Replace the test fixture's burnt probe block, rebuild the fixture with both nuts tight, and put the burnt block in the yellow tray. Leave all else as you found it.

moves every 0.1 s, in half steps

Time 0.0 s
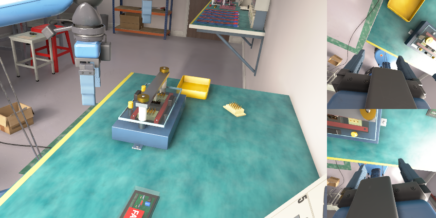C528 R462571404500600500511500401094e384522390 L485545512500600500511500401094e410511502

hold
R488480501500492500500 L480508498500504500500
R472450505500478500500 L449522493500510500500
R449440511500468500500 L423534489500516500500
R423450513500464500500 L409538488500518500500
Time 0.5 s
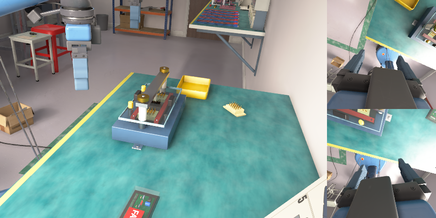C528 R456563405500600500525500403094e380522390 L476550510500600500504500400094e401516501

R405468517500462500500 L404536487500518500500
R399486517500462500500 L404532487500518500500
R405498515500464500500 L402526487500518500500
R417502514500468500500 L402516487500518500500
R443500509500478502500 L402510485500518500500
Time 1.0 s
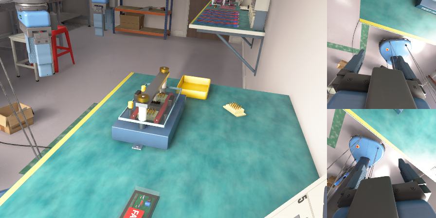C528 R431559409501600500556500417094e358520382 L449557507500600500487500401094e373522497

R476500504500490502500 L400506485500518502500
L400504487500518502500
L400502487500518500500
L406502486500518500500
L417502487500516502500
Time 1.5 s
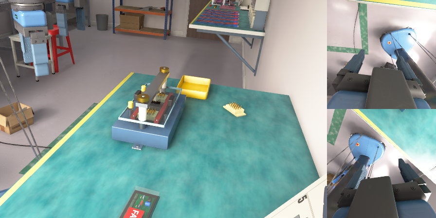C528 R428559410500600500560500420094e356519380 L420558502501600500468500405094e345520494

L443502493500510502500
L478500498
L498500500
hold
hold
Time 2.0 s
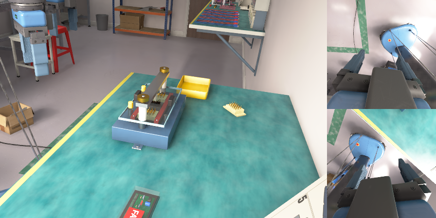C528 R428559410500600500560500420094e356519380 L415559502500600500465500406094e337517494

hold
hold
B504501496
B510502491
B517504485
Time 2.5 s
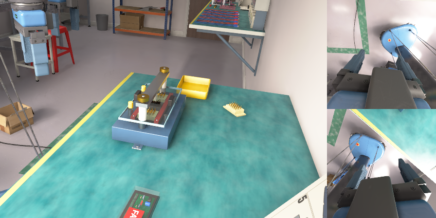C528 R429558409500600500558500419094e357519381 L418558501500600500464501407094e340517495

B523505479
B528506474
B533507470
B537507467
B539508464
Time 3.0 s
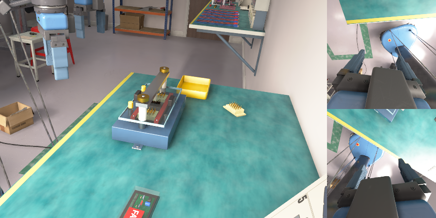C528 R443559406500600500549500413094e367519385 L442559499500600500454500411094e361517500

B540508463
B541508462
R500500500 B541508462
B539508464
B536507467
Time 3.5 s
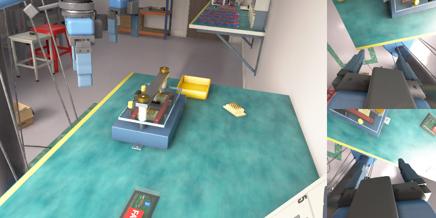C528 R460559400500600500536500407094e381519390 L472559492500600500441500419094e392518505

B532506470
B528505474
B522505479
B517504484
B510503490
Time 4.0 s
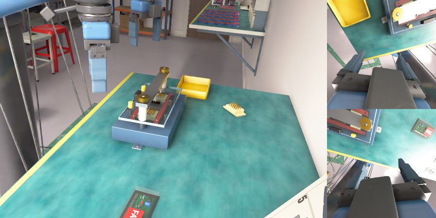C528 R468559394500600500528500404094e390519392 L488559485500600500435500424094e411518505

hold
hold
hold
hold
hold
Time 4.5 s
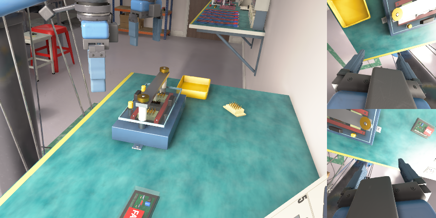C528 R467558395500600500528500404094e390519392 L487558485500600500435500424094e412518505

hold
hold
hold
hold
hold
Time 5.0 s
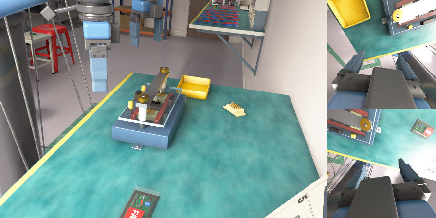C528 R468559395500600500528500404094e390519392 L488559485500600500435500424094e413518505

R498504501 L498504501
R500516500e500516500 L500516500e500516500
R502528499e500532500 L502528499e500532500
R502528499e502534499 L502528499e502534499
R500518500e500520500 L500518500e500520500
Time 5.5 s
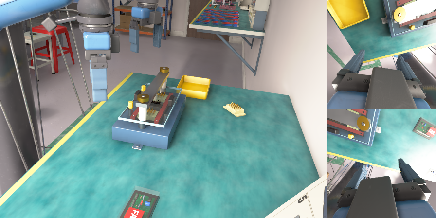C528 R468564395500600500528500404094e390524392 L488564485500600500435500424094e413523505

hold
hold
hold
R500500500 L500500500
hold
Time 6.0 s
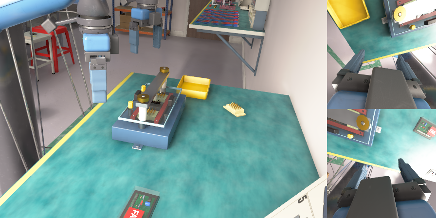C528 R468565395500600500528500404094e390525392 L488565485500600500435500424094e412523505

R509500505500522500460 L505500493500520500460
R521502512500564500460 L515502480500558500460
R533502518500592500460 L521502470500584500460
R535502518500600500500 L524502466500592500460
R535502518502602499465 L525504468500592500500
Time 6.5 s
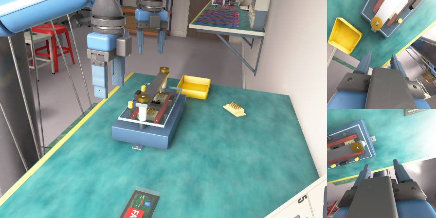C528 R474565398500600500469500405067e397527391 L492565479500600500405500470057e419525505

R534504519502602499500 L525502468500592500500
R534504519499602498500 L522502467500592500500
R533502518499602498500 L522502467500592500500
R533502518502602499500 L522504467500592500500
R534504519502602499500 L522504467500592500500
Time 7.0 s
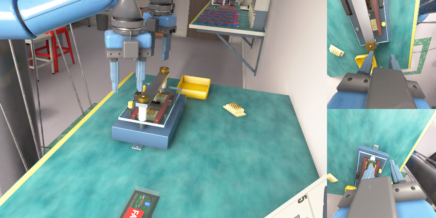C528 R484566404500600500402500481047e407528392 L499566470500600501421500561046e428527503

R534506519500600500500 L523506469498592501500
R533510518500600500500 L521510470498592501500
R527516516501602497500 L518518473500592500500
R521524512501602497500 L513524481499590498500
R512528507500596500500 L507528488499584498500
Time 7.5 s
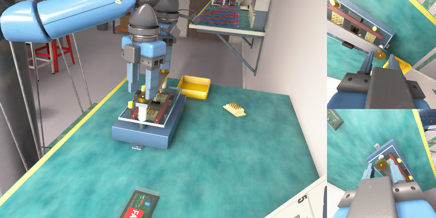C528 R492571408500600500428500569047e414528393 L504571463500600500495500600046e435528501

R504528503500586500500 L503528496500572500500
R500522500501562497460 L500520500500550500460
R500510500502530499460 L498508501500522500460
R500502500500508500460 L498502501500506500460
L500500500500500500460
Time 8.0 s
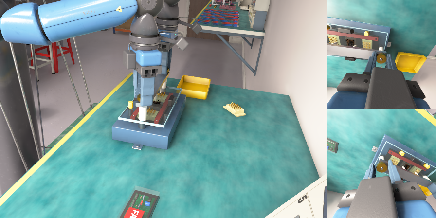C528 R492575408500600500458500591038e414528393 L504575463500600501526499597029e435528501

R498500501500498500462 L499500498500500500471
hold
hold
R500500500500500500500
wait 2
R500498500500454500500 L499500498500454500500
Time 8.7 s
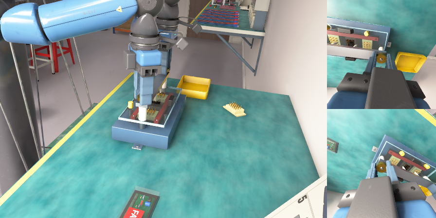C528 R492575408500600500454500589029e414528393 L504575463500600501522499598029e435528501

R500498500500408500500 L499498498498408501500
R498498501500392500500 L499498498499390498500
R498498501500392500500 L499498498499390498500
R498498501498390501500 L500498500498390501500
R498498501498390501500 L500498500498390501500
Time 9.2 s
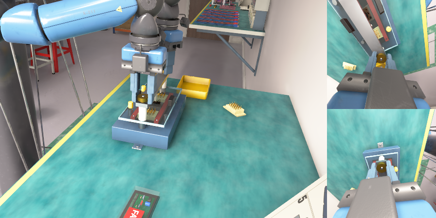C528 R492575408500600500400500507029e414528393 L504575463499600500428500569029e435528501

R498498501501390502500 L500498500499390498500
R498498501501390502500 L500498500500392500500
R498498501498392501500 L498498501500392500500
R496498500498392501500 L498498501500390500500
R496498500498390501500 L498498501500390500500
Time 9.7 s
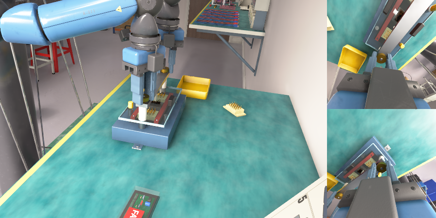C528 R492575408501600500434501425029e414528393 L504574462500600500401500484029e435528501

R496498500499390503500 L498498501500390500500
R496498500499390503500 L498498501500390500500
R496498500498390501500 L496498502500390500500
R496498500498392501500 L496498500500392500500
R496498500498392501500 L496498500500392500500
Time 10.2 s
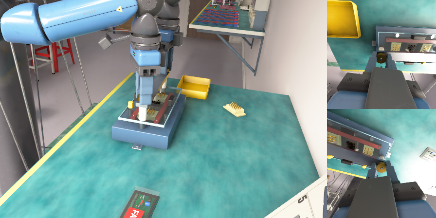C528 R492574408500600501532501405029e414528393 L505574463500600500464500407029e435528501

R497498499498390501500 L496498500500390500500
R497498499498390501500 L496498500500390500500
R496498497498390501500 L496498500500390500500
R496498497500390500500 L495498498500390500500
R496498497500392500500 L496498497500392500500
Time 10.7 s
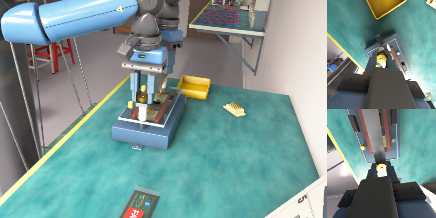C528 R492574408500600501599500489029e414528393 L505574463500600500570500429029e435528501

R496498497500392500500 L496498497500392500500
R497498499500390500500 L496498497500390500500
R497498499500390500500 L496498497498390501500
R499498498500390500500 L496498497498392501500
R499498498500390500500 L498498496500392500500
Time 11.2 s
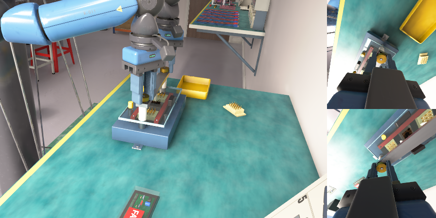C528 R492574408500600501560500580029e414528393 L504574463500600500597500523029e435528501

R499498498500392500500 L498498496500392500500
R499498498500400500514 L498498496500400500513
R499498498500436500500 L498498496500436500500
L498498496499476498500
R499498498499496498500
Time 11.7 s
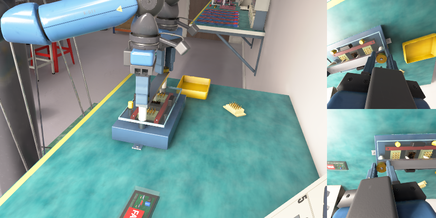C528 R492574408500600501505499600029e414528393 L504574463500600500567500574041e435528501

L499500498500500500500
L500500500
hold
hold
hold
R501500502500546500500 L500500500500546500500
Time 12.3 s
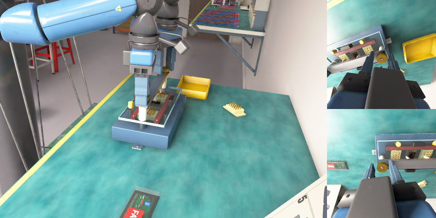C528 R492574408500600500505500600043e414528393 L504574462500600500567500574042e435528501

R501500502500592500500 L500500500500592500500
R500500500500608500500 L500498500500608500500
R498500501500610500500 L500498500500610500500
R500498500502610499500 L500500500500610500500
R500498500502610499500 L500500500500610500500
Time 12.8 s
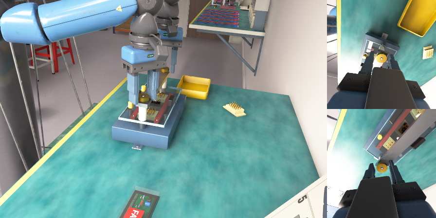C528 R492574408500600500585500553043e414528393 L504574463500600500599500487042e435528501

R500500500500610500500 L500500500500610500500
R500500500500608500500 L500498500500608500500
R500498500502608499500 L500498500500608500500
R500498500502610499500 L500500500500610500500
R500500500500610500500 L498500501500610500500
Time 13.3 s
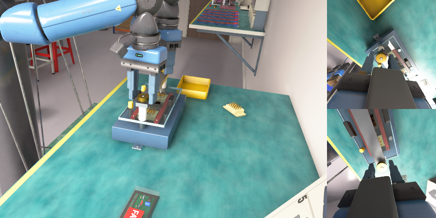C528 R492574408501600501593500464043e414528393 L504574463500600500549500413042e435528501

R500500500500608500500 L499500503500610500500
R500500500502608499500 L501500502502608499500
R500500500502610499500 L500500500502608499500
R500500500500610500500 L500498500500610500500
R501498502500610500500 L500498500500610500500
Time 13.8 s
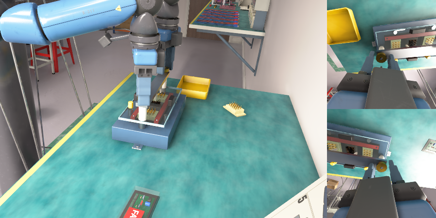C528 R492574408501600500506500400043e414528393 L504574463500600500441500419042e435528501

R501498502502608499500 L500500500500608500500
R500500500502608499500 L500500500500610500500
R499500498500610500500 L500498500500610500500
R500498500500610500500 L500498500502610499500
R500498500502610499500 L500500500502610499500
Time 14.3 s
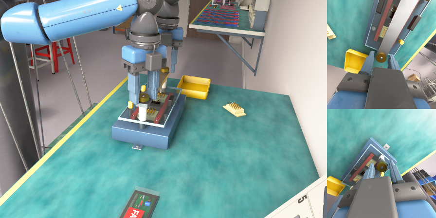C528 R492574408500600500417500444043e415528393 L504574463500600500400500510042e435528501

R500500500502610499500 L500500500500608500500
R498500501500610500500 L500500500500608500500
R498500501500608500500 L500498500500610500500
R500500500502608499500 L500498500500610500500
R500500500502610499500 L500500500500608500500
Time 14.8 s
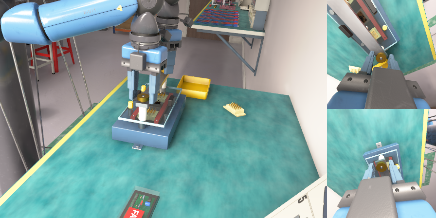C528 R492574408500600500409500543043e415528393 L504574463500600500458500591042e435528501

R500498500500608500500 L500500500500608500500
R500498500500600500460 L500500500500600500460
R501500502500564500460 L501500502500564500460
R500500500500524500460 L500500500500524500460
R500500500500504500461 L500498500500504500465
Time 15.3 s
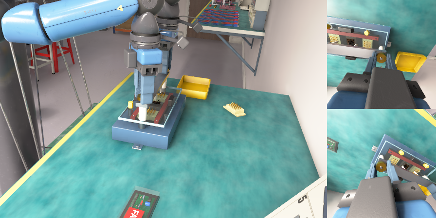C528 R492574408500600500458500591028e415528393 L504574463500600500526500597027e435528501

hold
hold
hold
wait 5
R498498501500454500500 L499498503500454500500
R498498501500408500500 L499498503500408500500
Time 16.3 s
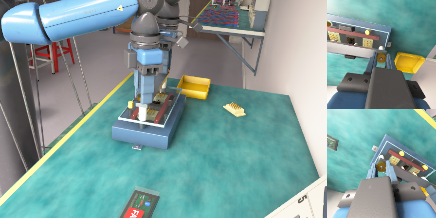C528 R492574408500600500454500589027e415528393 L504574463500600500521500598027e435528501

R498498501500392500500 L499498503500392500500
R498498501500390500500 L499498503500390500500
R500498500498390501500 L499498503500388500500
R500498500498390501500 L501498502500388500500
R500498500500392500500 L501498502500390500500
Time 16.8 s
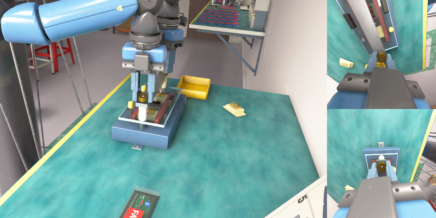C528 R492574408500600500400500497027e415528393 L504574463500600500421500562027e435528501

R500498500500392500500 L500498500500390500500
R501498502500390500500 L500498500500390500500
R501498502498390501500 L501498502500390500500
R501498502497390499500 L501498502500390500500
R501498502500390500500 L500498500500390500500
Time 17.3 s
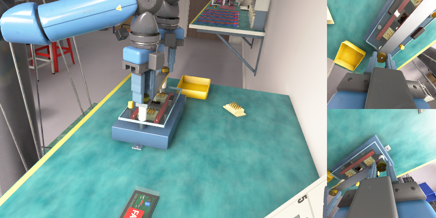C528 R492574408501600500452500413027e414528393 L504574463500600500407500463027e435528501

R501498502500390500500 L500498500500390500500
R501498502500390500500 L501498502500390500500
R501498502498392501500 L501498502500392500500
R501498502498392501500 L501498502500392500500
R501498502500390500500 L501498502500390500500
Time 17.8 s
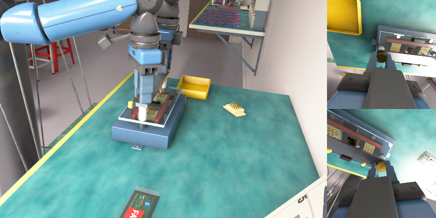C528 R492574408500600501550500414027e415528393 L504574463500600500484500401027e435528501

R502498504500390500500 L501498502500390500500
R502498504500390500500 L501498502500390500500
R502498504500390500500 L501498502500390500500
R502498504499390498500 L501498502500390500500
R499498503499390498500 L501498502500392500500
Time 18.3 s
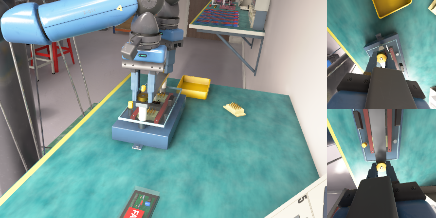C528 R492574408500600501600500500027e415528393 L504574463500600500577500436027e435528501

R499498503500392500500 L501498502500392500500
R499498503500392500500 L501498502500390500500
R499498503500390500500 L501498502500390500500
R499498503500390500500 L501498502500392500500
R499498503498392501500 L501498502500392500500
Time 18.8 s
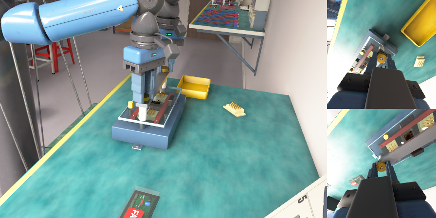C528 R492574408500600501551500586027e415528393 L504574463500600500594500533027e435528501

R499498503498400501515 L499498503500400500515
R499498503500436500500 L499498503500436500500
R499498503500476500500 L499498503500476500500
hold
hold
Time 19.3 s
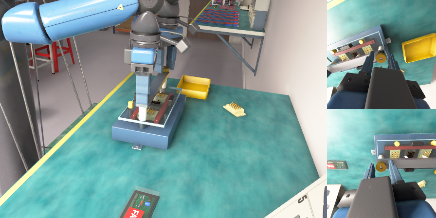C528 R492573409500600500505500600042e415528393 L504573463500600500567500574042e435528501

L499500498500500500500
hold
hold
hold
hold
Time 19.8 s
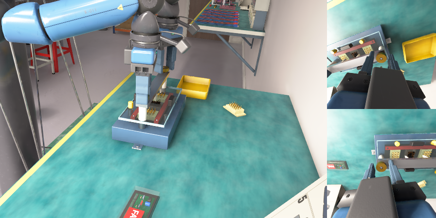C528 R492574408500600500505500600042e415528393 L504574463500600500567500574042e435528501

R500500500500546500500 L501500502500546500500
R500500500500592500500 L500500500500592500500
R500500500500608500500 L500500500500608500500
R500500500500608500500 L500498500500608500500
R500500500500608500500 L500498500500610500500
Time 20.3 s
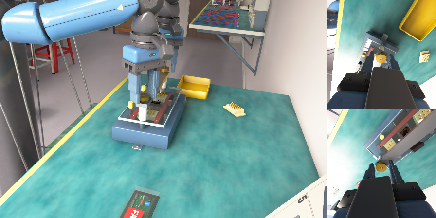C528 R492574408500600501579500562042e415528393 L504573463500600500600500498042e435528501

R498498501500608500500 L500500500500610500500
R498498501500610500500 L500500500500608500500
R500500500500610500500 L500500500500608500500
R500500500500610500500 L500498500500610500500
R500500500500610500500 L500500500500610500500
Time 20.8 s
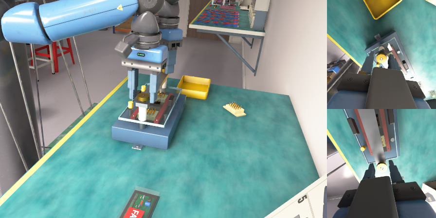C528 R492574408500600501593500463042e415528393 L504573463500600500549500413042e435528501

R500500500500608500500 L500500500500610500500
R500500500500608500500 L498500501500610500500
R500498500500610500500 L498498501500608500500
R500498500500610500500 L500500500500608500500
R500500500500608500500 L500500500500610500500
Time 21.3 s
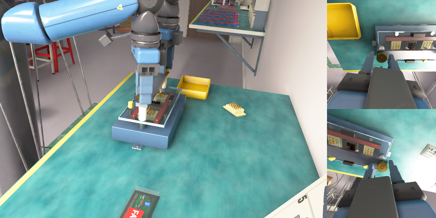C528 R492573408500600500526500403042e415528393 L504574463500600500459500409042e435528501

R500500500500608500500 L500500500500610500500
R500500500500610500500 L500498500502608499500
R500500500500610500500 L500500500502610499500
R500500500502608499500 L500500500500610500500
R500498500501608497500 L500500500500608500500
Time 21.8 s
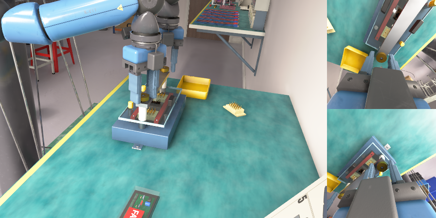C528 R492574408500600501424500435042e415528393 L504574463500600500400500499042e435528501

R497498499500610500500 L500498500500608500500
R498500501500610500500 L500498500500610500500
R500500500500610500500 L500500500500610500500
R500500500500610500500 L500500500500610500500
R500500500500608500500 L500500500500608500500
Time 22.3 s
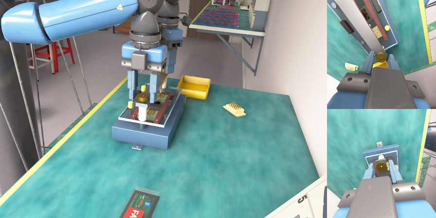C528 R492574408500600500406500533042e415528393 L504574463500600500448500586042e435528501

R500500500500608500500 L500500500500608500500
R500498500500608500500 L500500500500608500500
R500498500500600500460 L500498500500600500460
R500500500499564498460 L500498500500564500460
R500500500499524498460 L500500500500524500460
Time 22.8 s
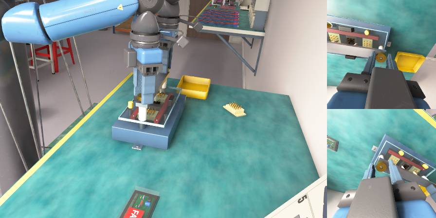C528 R492574408500600500458500591042e415528393 L504573463500600500525500597029e435528500

L500500500500504500466
hold
R500500500501500502470
R499500503
hold
hold
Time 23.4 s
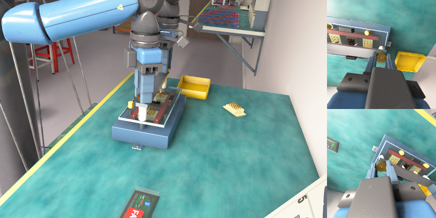C528 R492574408500600500458500591029e415528393 L504573463500600500526500597028e435528500

R499500503500454500500 L499500503500454500500
R499500503500408500500 L499500503500408500500
R499500503500390500500 L499500503500392500500
R499500503500388500500 L498500501500390500500
R501500502500390500500 L498500501500390500500
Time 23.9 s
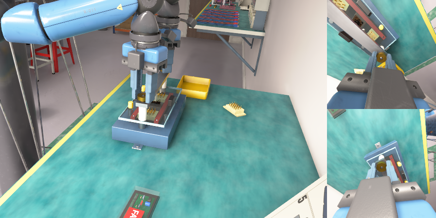C528 R492574408500600500407500538029e415528393 L504573463500600500452500588028e435528501

R501500502500390500500 L498500501500390500500
R501500502500388500500 L500500500500392500500
R501500502500390500500 L500500500500392500500
R501500502500390500500 L500500500500390500500
R501500502500388500500 L500500500500390500500
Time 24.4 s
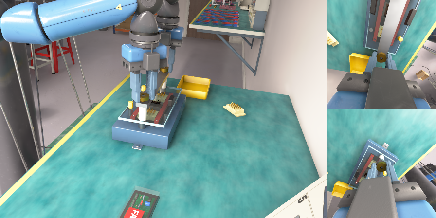C528 R492573408500600500420500440029e415528393 L504573463500600500400500504028e435528501

R501500502500388500500 L500500500500390500500
R501500502498390501500 L500500500500390500500
R501500502498390501500 L501500502500392500500
R501500502500390500500 L501500502500392500500
R501500502500390500500 L501500502500390500500
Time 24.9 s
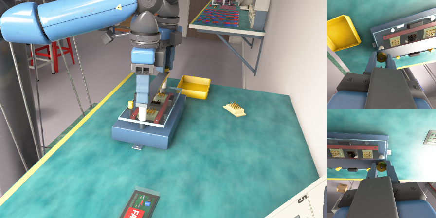C528 R492573408500600500501500400029e415528393 L504573463500600500437500422028e435528500

R501500502498390501500 L501500502500390500500
R501500502498390501500 L501500502500390500500
R501500502500390500500 L501500502500390500500
R501498502500390500500 L501500502500390500500
R501498502500390500500 L501500502500390500500
